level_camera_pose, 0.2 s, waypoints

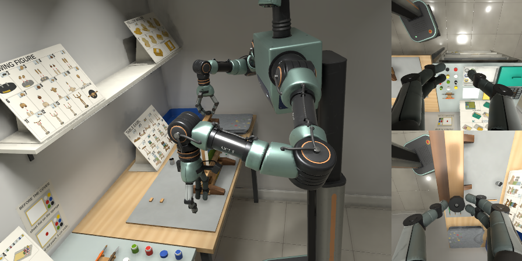R -29 625 1541, 0 100 0, -96 0 29, 32, tips 0 -25 146, 12 24 147, -12 24 147. L -80 575 748, 0 100 -1, -35 -1 -94, 41, tips 0 29 145, 12 -29 147, -12 -28 146. Base. Camera 992, -6 42 90, 99 15 0
R493656635500600500404500529032t500500500i500500500m500500500 L480644437500600499465499406041t500500500i500500500m500500500 B500500500

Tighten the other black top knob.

R493656636500600500402500481032
